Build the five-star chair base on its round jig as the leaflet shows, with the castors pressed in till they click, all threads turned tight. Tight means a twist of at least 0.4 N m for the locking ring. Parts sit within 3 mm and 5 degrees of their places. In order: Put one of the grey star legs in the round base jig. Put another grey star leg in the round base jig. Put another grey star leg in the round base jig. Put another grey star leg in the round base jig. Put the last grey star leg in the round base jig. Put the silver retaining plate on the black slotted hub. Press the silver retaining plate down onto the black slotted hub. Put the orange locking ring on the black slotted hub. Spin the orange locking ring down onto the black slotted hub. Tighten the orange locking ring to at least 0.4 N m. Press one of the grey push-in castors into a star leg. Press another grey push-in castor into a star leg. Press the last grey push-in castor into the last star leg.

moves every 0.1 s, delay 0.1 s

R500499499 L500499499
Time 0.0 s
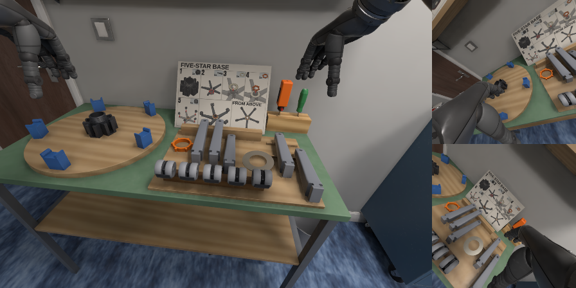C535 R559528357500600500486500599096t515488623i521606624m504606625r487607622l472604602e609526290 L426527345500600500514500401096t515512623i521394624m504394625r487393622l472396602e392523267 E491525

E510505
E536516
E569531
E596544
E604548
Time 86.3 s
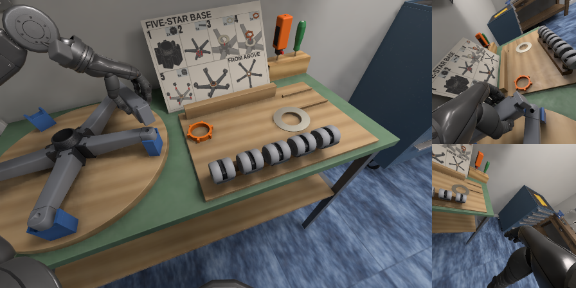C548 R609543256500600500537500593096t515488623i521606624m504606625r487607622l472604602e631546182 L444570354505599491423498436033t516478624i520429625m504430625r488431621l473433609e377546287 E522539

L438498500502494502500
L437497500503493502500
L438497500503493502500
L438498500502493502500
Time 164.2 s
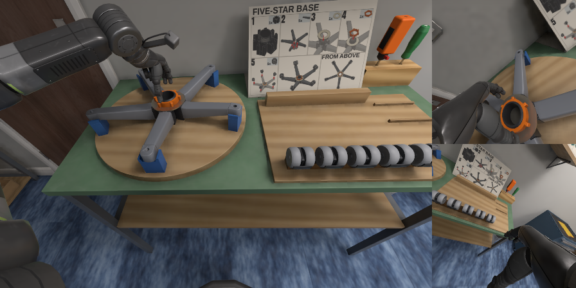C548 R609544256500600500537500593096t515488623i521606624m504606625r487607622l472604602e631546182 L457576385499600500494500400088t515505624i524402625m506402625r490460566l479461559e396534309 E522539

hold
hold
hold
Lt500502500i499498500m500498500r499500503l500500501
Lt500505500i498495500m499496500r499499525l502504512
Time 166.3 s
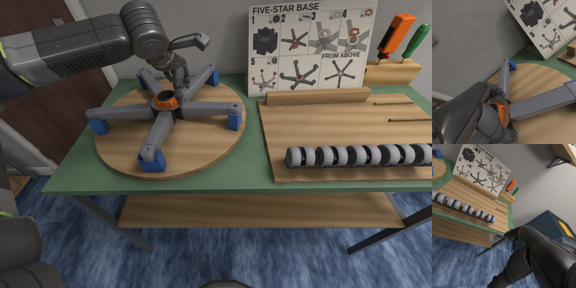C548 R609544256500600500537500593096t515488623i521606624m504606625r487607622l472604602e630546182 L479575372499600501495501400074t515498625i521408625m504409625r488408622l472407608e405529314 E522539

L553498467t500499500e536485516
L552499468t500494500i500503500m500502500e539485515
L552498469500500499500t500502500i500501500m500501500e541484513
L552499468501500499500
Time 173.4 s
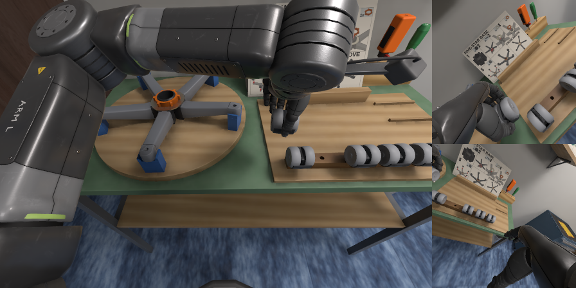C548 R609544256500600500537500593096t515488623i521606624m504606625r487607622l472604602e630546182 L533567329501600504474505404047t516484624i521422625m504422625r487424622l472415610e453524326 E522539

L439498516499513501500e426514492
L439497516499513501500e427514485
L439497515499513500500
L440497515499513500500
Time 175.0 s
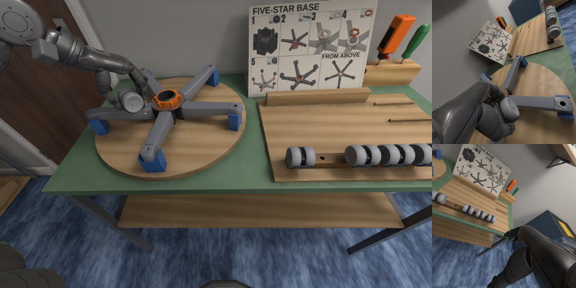C548 R609544256500600500537500593096t515488623i521606624m504606625r487607622l472604602e631546182 L439565356501600501417501444047t515485624i521422625m504422625r487424622l472416610e377549287 E522539

L441498516499513501500
L441498516499513501500
L442498516500513501500
L442498516500513501500
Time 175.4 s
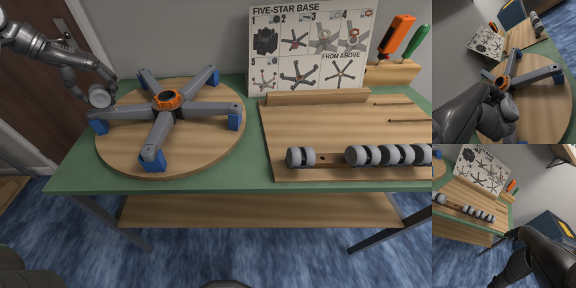C548 R609543256500600500537500593096t515488623i521606624m504606625r487607622l472604602e631546182 L419565361501600500409501458047t515485624i521422625m504422625r487424622l472416610e377549287 E522539

L449497514500512501500
L459498511500510501500e510492518
L474498507500506501500e508492513
L488498503
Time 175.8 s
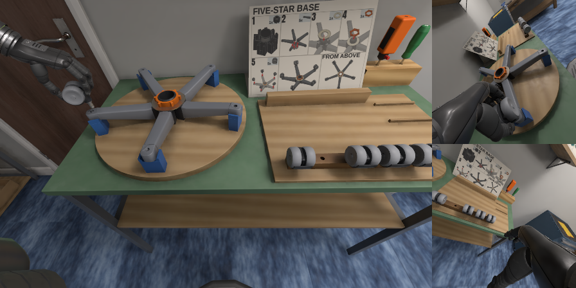C548 R610544257500600500537499593096t515488623i521606624m504606625r487607622l472604602e631546181 L400565367501600500404501472047t515485624i521422625m504422625r487424622l472416610e381546294 E522539

hold
hold
hold
hold
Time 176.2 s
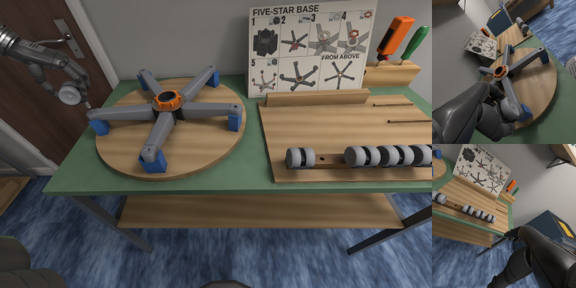C548 R610544257500600500537500593096t515488623i521606624m504606625r487607622l472604602e631546182 L399565367500600500404500472047t515485624i521422625m504422625r487424622l472416610e382546295 E522539

hold
L503498499
hold
hold
hold
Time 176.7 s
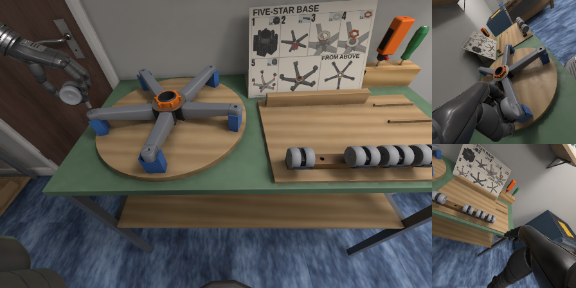C548 R610544257500600500537500593096t515488623i521606624m504606625r487607622l472604602e631546182 L399565367500600500404500472047t515485624i521422625m504422625r487424622l472416610e382546295 E522539

L501506497502501501500
L501513495503502501500
L501516495
L500514498
L500512500
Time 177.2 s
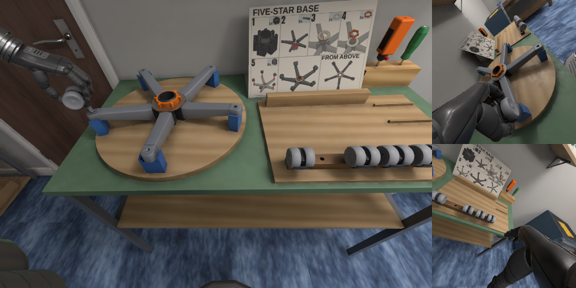C548 R610544257500600500537500593096t515488623i521606624m504606625r487607622l472604602e631546182 L400570366499600502403500474047t515485624i521422625m504422625r487424622l472416610e379548291 E522539

L501512500
L501511499
L501510499
L500512499
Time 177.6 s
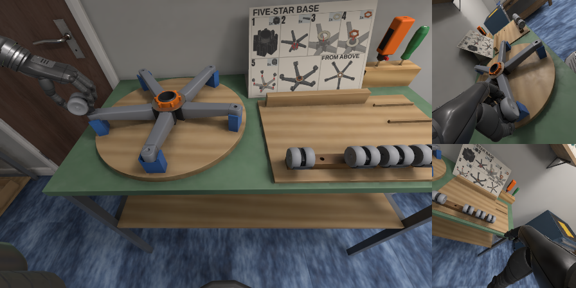C548 R610544257500600500537499593096t515488623i521606624m504606625r487607622l472604602e631546182 L399574366500600503403500474047t514485624i520422625m504422625r487424622l472416610e378549290 E522539

L500515500
Lt504460487l500501500
hold
L500507500
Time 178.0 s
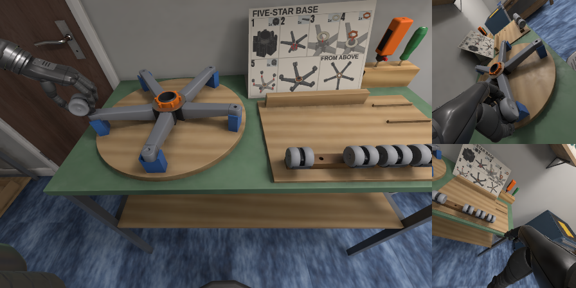C547 R610544257500600501537499593096t515488623i521606624m504606625r487607622l472604602e630547182 L399574367500600504404501473047t514485624i520423625m504423625r487425621l472417610e378549290 E522539

L500500500
L500497500
L500495500
hold
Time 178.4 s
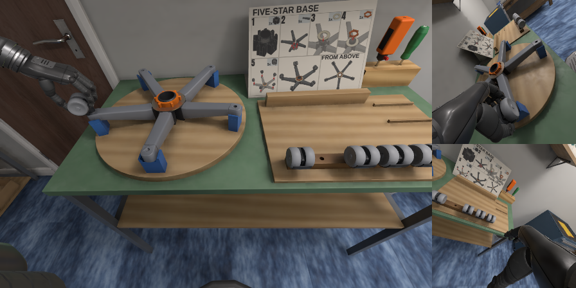C548 R610544257500600500537500593096t515488623i521606624m504606625r487607622l472604602e631546182 L399574366499600503403500474047t515485624i520423625m504423625r487424622l472417610e379549290 E522539

hold
L501496499
hold
hold
L501498499
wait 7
Lt501471494i500516497m500509498r500504499
Lt500491499i500505499m500503499r500501500
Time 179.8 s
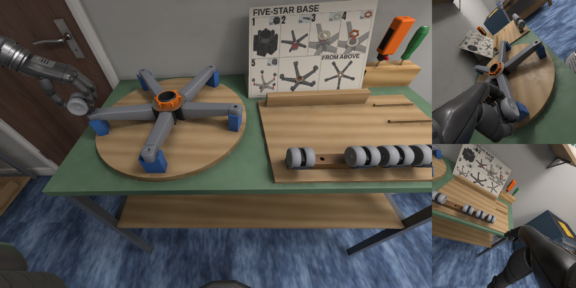C548 R610544257500600500537500593096t515488623i521606624m504606625r487607622l472604602e631546182 L400573366499600502403500474049t515486624i521422625m504422625r487424622l472417610e379549290 E522539

L500497499t500501500i500499500m500499500r500499500l500499500
Lt500501500i500499500r500498500l500498500
Lt500501500i500498500m500498500r500498500l500498500
Lt500502500i500498500m500498500r500497500
Lt500506500i500494500m500494500r500494500l501497500
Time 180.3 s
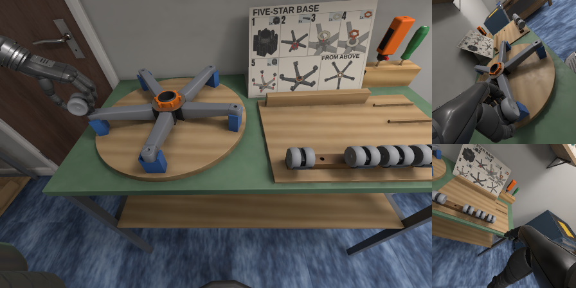C548 R610544257500600500537500593096t515488623i521606624m504606625r487607622l472604602e631546182 L399573366499600502403500474054t515488624i521419625m504419625r487421622l472415610e379549290 E522539

Lt500509500i500491500m500491500r500491500l501493499
Lt500505500i500493500m500494500l501495499
Li500498500l500496499
Lt500499500l500499500
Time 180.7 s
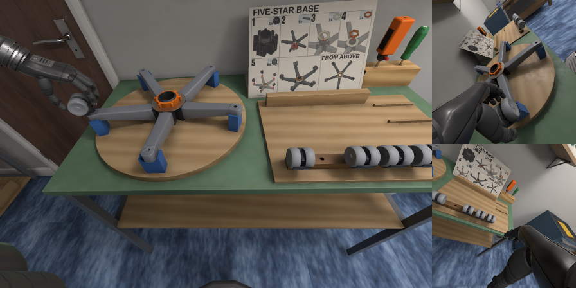C548 R610544257500600500537500593096t515488623i521606624m504606625r487607622l472604602e631546182 L399573366499600502403500474068t515495624i521411625m504412625r487413622l473409609e379549290 E522539

Ll500501500
Lt500499500
hold
L500495500
L500483500
